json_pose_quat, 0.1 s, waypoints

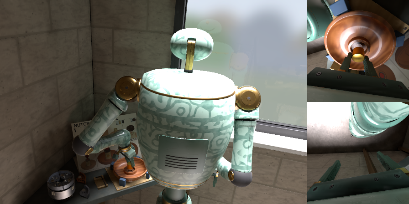R 179 -157 39, 0 1 -100, 0 100 1, 110. L 233 263 77, 21 -20 -96, 69 72 0, 35. Base. Camera -941 53 953, 92 8 -38, 11 -99 5
{"right": {"position": [0.179, -0.157, 0.039], "rotation": [0.001, 0.000, 1.000, 0.003], "gripper": 0.110}, "left": {"position": [0.233, 0.263, 0.077], "rotation": [0.136, 0.367, 0.919, -0.056], "gripper": 0.035}, "base": [0.000, 0.000, 0.000]}

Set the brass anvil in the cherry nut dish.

{"right": {"position": [0.179, -0.157, 0.038], "rotation": [0.000, 0.000, 1.000, 0.000]}, "left": {"position": [0.233, 0.263, 0.058], "rotation": [0.138, 0.362, 0.921, -0.050], "gripper": 0.019}, "base": [0.000, 0.000, -0.001]}
